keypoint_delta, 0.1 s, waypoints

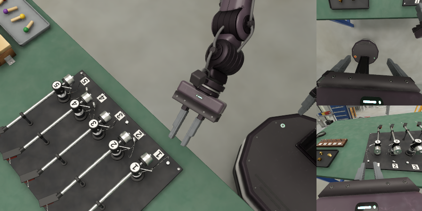R 33 726 269, -48 52 -71, -81 5 59, 24. L 310 593 229, 0 100 0, -61 0 79, 110. Camera 796, -2 90 43, 100 2 0

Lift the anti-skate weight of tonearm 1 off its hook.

R490531479501497498499494496 L500500500
